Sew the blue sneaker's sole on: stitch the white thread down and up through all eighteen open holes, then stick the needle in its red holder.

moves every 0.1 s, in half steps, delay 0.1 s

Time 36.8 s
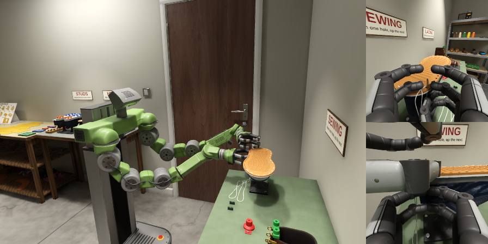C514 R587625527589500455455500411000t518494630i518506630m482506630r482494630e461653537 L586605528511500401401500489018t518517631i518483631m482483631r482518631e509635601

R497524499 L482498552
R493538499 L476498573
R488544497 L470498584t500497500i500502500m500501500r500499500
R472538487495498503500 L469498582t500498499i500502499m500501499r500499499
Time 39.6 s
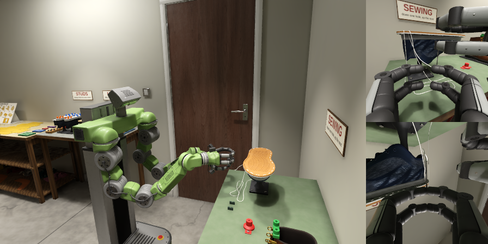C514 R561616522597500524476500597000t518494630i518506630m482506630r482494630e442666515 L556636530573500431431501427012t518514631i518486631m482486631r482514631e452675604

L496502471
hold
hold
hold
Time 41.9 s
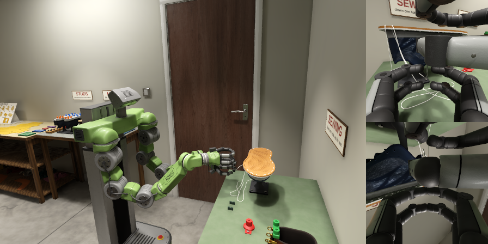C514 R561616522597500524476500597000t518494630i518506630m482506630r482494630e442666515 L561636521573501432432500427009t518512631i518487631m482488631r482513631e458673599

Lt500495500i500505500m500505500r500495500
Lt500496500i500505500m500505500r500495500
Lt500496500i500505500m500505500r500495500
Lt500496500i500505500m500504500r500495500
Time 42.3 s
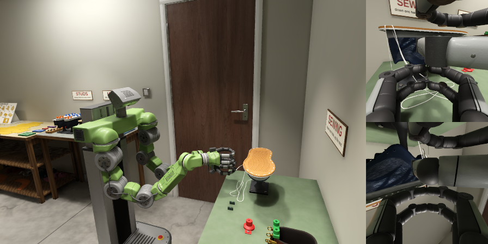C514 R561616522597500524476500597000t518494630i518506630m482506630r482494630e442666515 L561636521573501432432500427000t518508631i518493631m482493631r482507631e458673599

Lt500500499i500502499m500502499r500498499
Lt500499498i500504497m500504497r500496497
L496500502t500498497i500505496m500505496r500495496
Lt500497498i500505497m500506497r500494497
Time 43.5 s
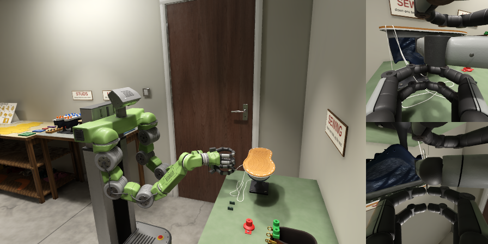C514 R561616522597500524476500597007t518488630i518511630m482511630r482489630e442666515 L561636522573501432432500427000t518507630i518494630m482494631r482506631e457673599

hold
Rm500502500
R496498500r500499500
R490496498 L500498500
R487492495 L504498498
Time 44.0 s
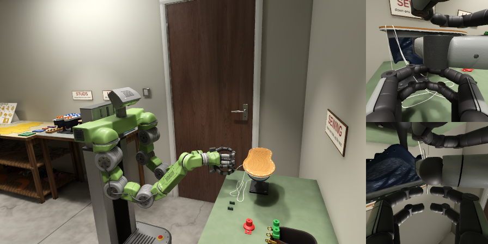C514 R560616522597500524476500597012t518486630i518514630m482514631r482486630e442667515 L561636522573501432432500427000t518507630i518494630m482494631r482506631e457673599

R497478495 L519498493
R516462492 L539496489
R545448497 L561496485499500498500
R569448501 L575498486
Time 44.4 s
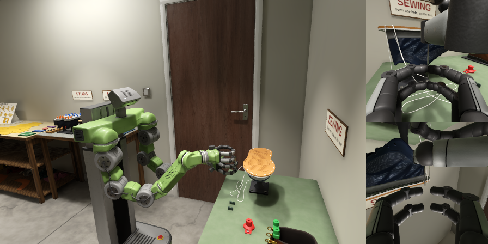C514 R564609521597500524476500597012t518486630i518514630m482514631r482486630e447661514 L569636519573501432432501427000t518507630i518494630m482494631r482506631e464671596

R577464509 L574496499
R573484515 L562496516
R563498517 L543496527
R551502516 L528496527
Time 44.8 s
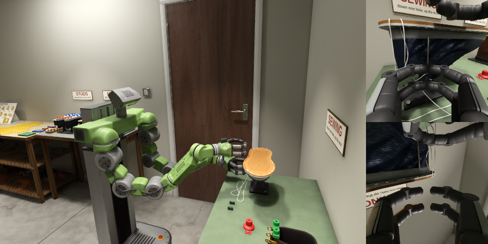C514 R580604524597500524476500597012t518486630i518514630m482514631r482486630e459651515 L583636521573500431431500427000t518507630i518494630m482494631r482506631e474668594

R534504511 L514498520
R516504506 L504498509
R505502502
hold
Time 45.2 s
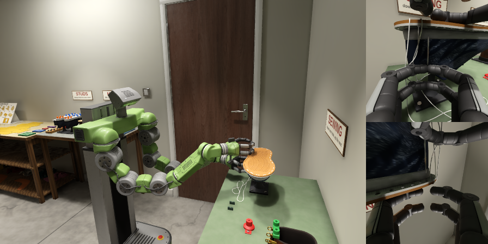C514 R586605525597500524476500597012t518486630i518514630m482514631r482486630e462649516 L585636524573500432432501427000t518507630i518494630m482494631r482506631e475668595

hold
hold
hold
hold
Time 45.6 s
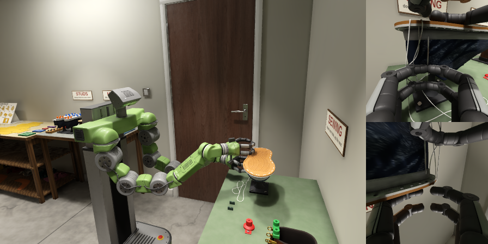C514 R586605525597500524476500597012t518486630i518514630m482514631r482486630e462649516 L585636524573500432432501427000t518507630i518494630m482494631r482506631e475668595

hold
Rt500500501
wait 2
L497496499
L498492501
L498486501
L500480500
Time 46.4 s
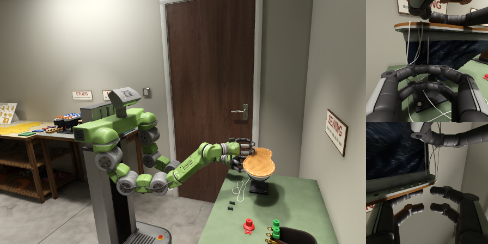C514 R586605525597500524476500597012t518486631i518514630m482514631r482486630e462649516 L585634524573500432432501427000t518507630i518494630m482494631r482506631e475667595

R497496499t500500499 L500474500
L500470500
L497464499
L497462499
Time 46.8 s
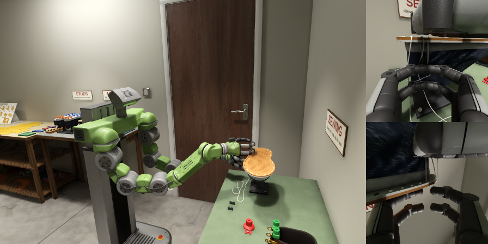C514 R586605525597500524476500597012t518486630i518514630m482514631r482486630e462649516 L586628524573500432432501427000t518507630i518494630m482494631r482506631e477664594

L497470499
L498478501
L498488501
hold
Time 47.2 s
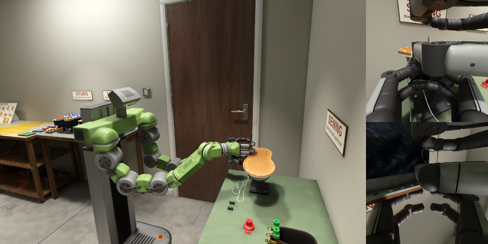C514 R586605525597500524476500597012t518486630i518514630m482514631r482486630e462649516 L586624524573500432432501427000t518507630i518494630m482494631r482506631e479662593

hold
hold
hold
hold
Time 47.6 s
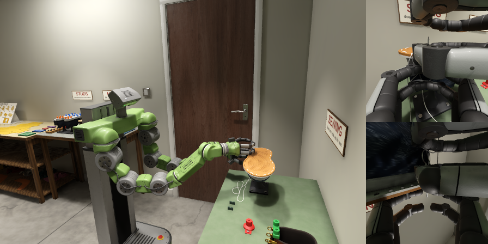C514 R586605525597500524476500597012t518486630i518514630m482514631r482486630e462649516 L586624524573500432432501427000t518507630i518494630m482494631r482506631e479662593

hold
hold
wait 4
Rt500505500i500495500m500495500r500505500
hold
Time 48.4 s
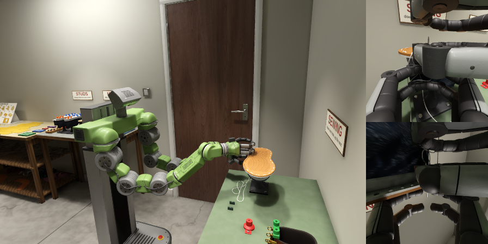C514 R586605525597500524476500597011t518486630i518513630m482514631r482486630e462649516 L586624524573500432432501427000t518507630i518494630m482494631r482506631e479662593

Ri500495500m500495500r500505500
Rt500503500i500495500m500495500r500505500
Rt500503500i500495500m500495500r500505500
Rt500504500
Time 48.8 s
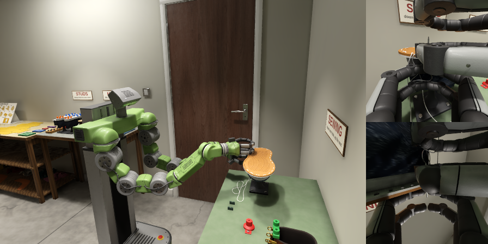C514 R586605525597500524476500597000t518492630i518507631m482507631r482493631e462649516 L586624524573500432432501427000t518507630i518494630m482494631r482506631e479662593

Rt500502500i500499499m500499499r500501499
R497500499t500500498i500497497m500496497r500504497
R496500500t500501498i500494496m500494496r500506496
R496498500
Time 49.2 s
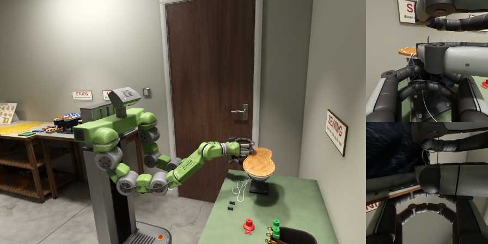C514 R586605525597500524476500597000t518493630i518506630m482506631r482494630e461649516 L586624524573500432432501427000t518507630i518494630m482494631r482506631e479662593

R495498498t500502499i500495498 Lt500498499i500504498m500504498r500496498
Lt500502500i500499499m500499499r500501499
Lt500506500i500494500m500494500r500506500
Lt500507501i500492501m500492500r500508500
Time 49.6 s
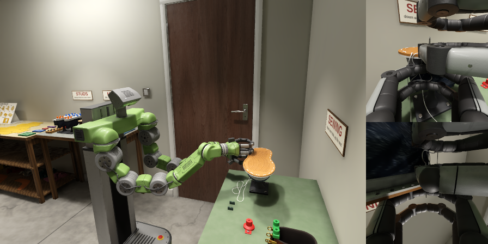C514 R585605525597500524476500597000t518493630i518505630m482506630r482494630e461649516 L586624524573500432432501427000t518508630i518494630m482493630r482507630e479662593

Li500493501
Lt500502500
Lm500499500r500501500
hold
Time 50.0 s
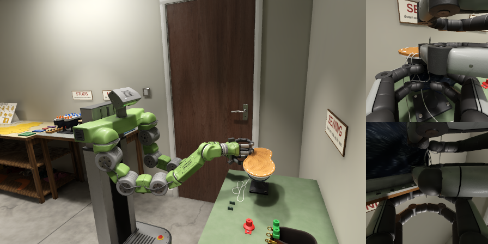C514 R585605525597500524476500597000t518493630i518505630m482506630r482494630e461649516 L586624524573500432432501427012t518514630i518486631m482486631r482514631e479662593

R498496501 L493498503t500505500i500495500m500496500r500505500
R498494501 L488498508m500495500
R496486500 L479498521
R496474500 L468498541
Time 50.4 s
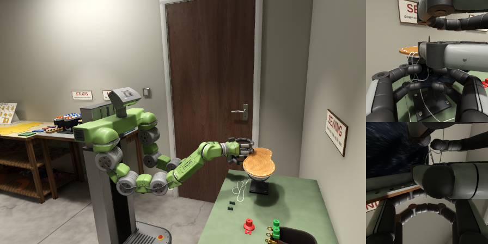C514 R585603525597500524476499597000t518493630i518505630m482506630r482494630e461649516 L583624527573500432432500427021t518519630i518482631m482482631r482519631e477663595

R497460499 L459498560
R496448500 L456496577
R485452491510510502500 L457498579
R469462477525522506500 L464498569
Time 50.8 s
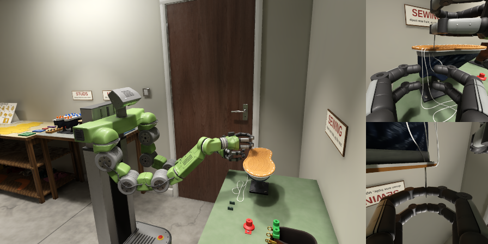C514 R583594523598500519481494598000t518493630i518505630m482506630r482494630e463644516 L574624543573500432432500427021t518519630i518481631m482481631r482519631e468668602

R448474458545538506500 L472498550
R426484439564556501500 L484498527
R412492428578568493500 L492498512
R407494422582572482500 L497498503
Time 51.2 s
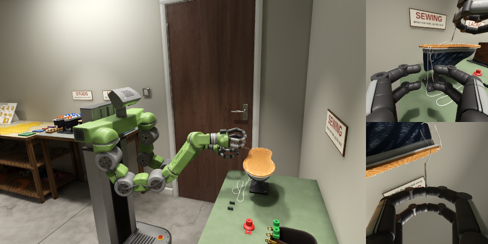C514 R568591509597499478519448583000t518493630i518505630m482506630r482494630e456648521 L571624549573500432432501427021t518519630i518481631m482481631r482519631e465669605

R410494423576570474500
R413494425569568468500
R418488432556560468500
R425482442537548474500
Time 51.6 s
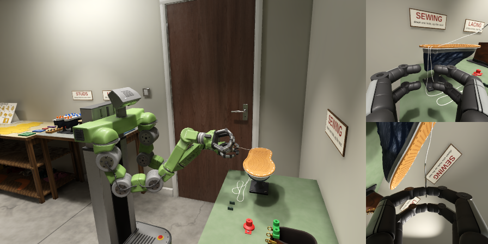C514 R551590494580500440531415542000t518493630i518505630m482506630r482494630e453650527 L571624549573500432432500427021t518519630i518481631m482481631r482519631e465669605

R428476449520536482500
R430470453509526491500
R428464449503516497500
R422456439502510499500 L497496497501500497500
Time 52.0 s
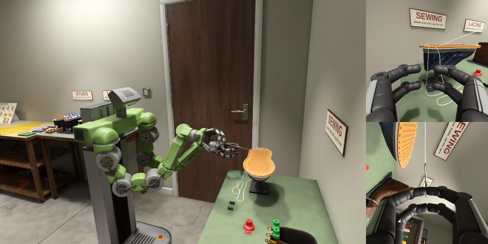C514 R534583481567500426530409528000t518493630i518505630m482506630r482494630e452649526 L571624549573500432432501427021t518519630i518481631m482481631r482519631e465669605

R413450430502506499500 L491492491507500492500
R407446422e494484454 L488486483517502484500e501498497
R403444417 L482480475525504478500
R403442417 L480476470530504473500
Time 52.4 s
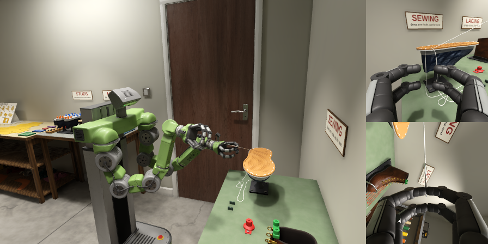C514 R514571464566500425531409527000t518493630i518505630m482506630r482494630e450645516 L569621545572501430432520430021t518519630i518481631m482481631r482519631e465669604

R401440418 L478472466532504468500
R402442420 L478472466532504468500
R401442418 L478472466533504467500
R403442417e464450413 L478472466532504465500e516500482
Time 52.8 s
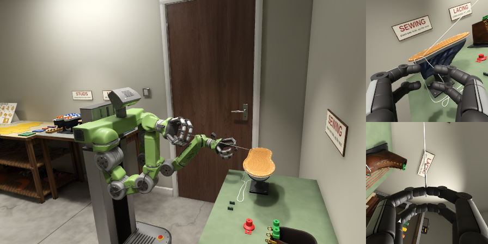C514 R496560449565500424531409527000t518493630i518505630m482506630r482494630e445636501 L565616538570500429437548439021t518519630i518481631m482481631r482519631e467667601

R401442418e458446405 L478472466531504466500
R402442420e451446399 L481472467531504466500
R402442420e433446403 L479472468531506466500e505492491
R402442420 L477474469531504466500e519496478
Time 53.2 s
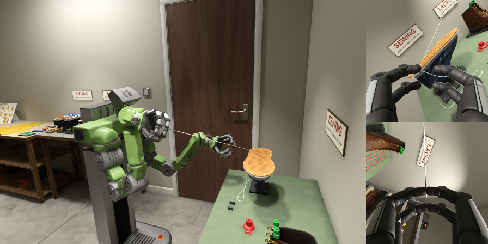C514 R476548431565500424531409527000t518493630i518505630m482506630r482494630e433625479 L561610531568500426452575455021t518519630i518481631m482481631r482519631e469666598

R402442420 L478472466530504469500
R402442420 L484474465530504469500
R402442422 L494478463523504474500
R402442422 L507484457516502482500
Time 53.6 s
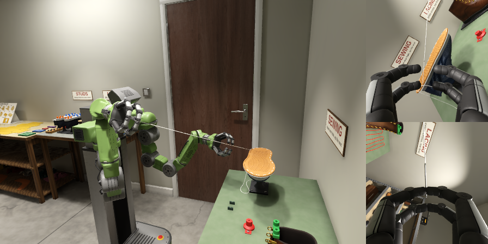C514 R453534411566501425531409526000t518492630i518505630m482506630r482494630e412612466 L558605521566500424471592475021t518519630i518481631m482481631r482519631e473664593

R407446426 L522490452508502490500
R414450432 L533496447
R429456442 L535498456499500498500
R445466457 L528500465
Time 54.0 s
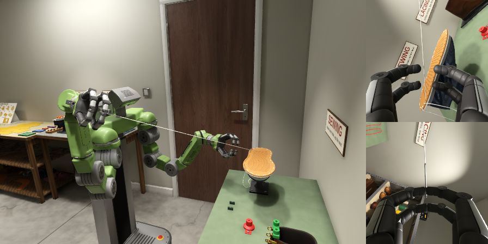C514 R436525396566501425531409526000t518492630i518505630m482506630r482494630e396600460 L565604510565500424474594478021t518519630i518481631m482481631r482519631e478660586

R458474471 L521500479
R468480479 L511498491
R479486488
R488492492 L498498501
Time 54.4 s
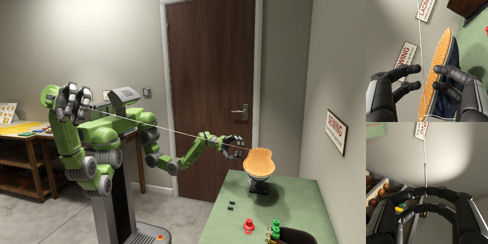C514 R430521392566500424531409526000t518492630i518505630m482506630r482494630e391595459 L567604508565500424474594478021t518519630i518481631m482481631r482519631e480659585

R492494497
hold
hold
hold
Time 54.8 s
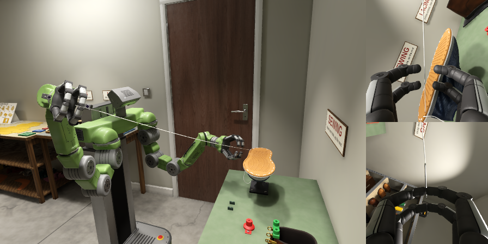C514 R429521391565500424531409526000t518492630i518505630m482506630r482494630e390595459 L567604508565500424474594478021t518519630i518481631m482481631r482519631e480659584

hold
R500498504 L500498504
R501498506 L501498506
hold
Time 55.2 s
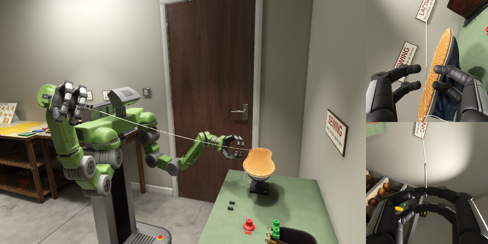C514 R429521391565500424531409526000t518492630i518505630m482506630r482494630e390595459 L567604508565500424474594478021t518519630i518481631m482481631r482519631e480659585

R498496505
hold
hold
hold
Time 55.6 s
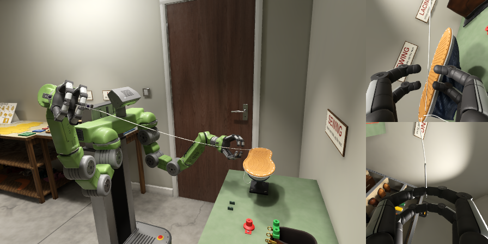C514 R429521391565500424531409526000t518492630i518505630m482506630r482494630e390595459 L567604508565500424474594478021t518519630i518481631m482481631r482519631e480659585

hold
R500498504
hold
hold
